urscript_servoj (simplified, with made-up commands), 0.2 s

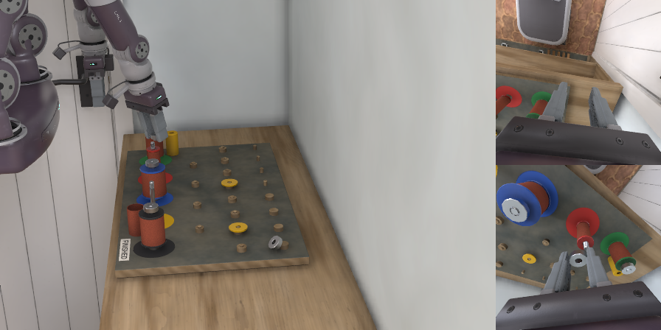R joints -44 18 41 92 -2 15 2, 363 102 142, 18 16 -97, -70 72 -1, 29. L joints 40 -2 35 135 -2 11 -37, 216 320 163, 0 1 -100, 0 100 1, 38. Torso joints 801. Base. Camera 428 -1650 798, 8 92 -39, 100 -10 -2
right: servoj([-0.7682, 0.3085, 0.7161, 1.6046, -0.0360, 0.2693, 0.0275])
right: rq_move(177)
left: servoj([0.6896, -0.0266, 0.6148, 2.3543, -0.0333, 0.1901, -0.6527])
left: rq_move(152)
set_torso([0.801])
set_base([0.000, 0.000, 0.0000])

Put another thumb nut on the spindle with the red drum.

right: servoj([-0.7986, 0.3071, 0.7169, 1.6076, -0.0074, 0.2656, -0.0011])
right: rq_move(192)
left: servoj([0.6888, -0.0272, 0.6148, 2.3551, -0.0313, 0.1896, -0.6539])
set_base([0.000, 0.000, -0.0001])
